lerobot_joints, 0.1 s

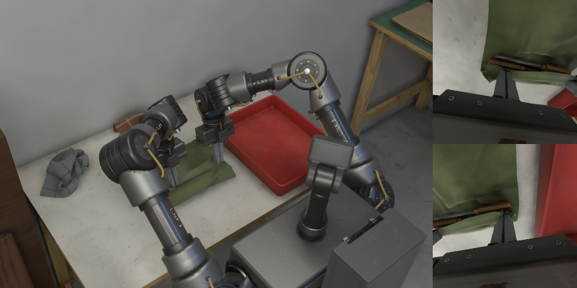R joints 136 2 -132 90 -50 60 -2, 489 -81 60, -25 1 -97, -2 -100 -1, 2. L joints 133 7 -125 91 -58 57 -8, 489 86 62, -25 -7 -97, -2 -100 8, 2. Torso joints 455. Base. Camera -388 659 1212, 56 -46 -69, -61 -79 3
{"right_j1.pos": 135.8, "right_j2.pos": 2.2, "right_j3.pos": -132.0, "right_j4.pos": 90.2, "right_j5.pos": -50.1, "right_j6.pos": 60.4, "right_j7.pos": -1.7, "right_grip.pos": 2, "left_j1.pos": 132.7, "left_j2.pos": 7.3, "left_j3.pos": -124.9, "left_j4.pos": 90.7, "left_j5.pos": -57.8, "left_j6.pos": 56.7, "left_j7.pos": -8.2, "left_grip.pos": 2, "t1.pos": 455.0, "forward.pos": 0.0, "left.pos": 0.0, "turn_left.pos": 0.0}

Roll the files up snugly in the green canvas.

{"right_j1.pos": 135.6, "right_j2.pos": 3.6, "right_j3.pos": -129.4, "right_j4.pos": 92.7, "right_j5.pos": -52.1, "right_j6.pos": 54.7, "right_j7.pos": -0.8, "right_grip.pos": 0, "left_j1.pos": 133.1, "left_j2.pos": 7.8, "left_j3.pos": -123.8, "left_j4.pos": 93.4, "left_j5.pos": -57.7, "left_j6.pos": 51.7, "left_j7.pos": -5.6, "left_grip.pos": 0, "t1.pos": 455.2, "forward.pos": 0.1, "left.pos": 0.0, "turn_left.pos": 0.0}
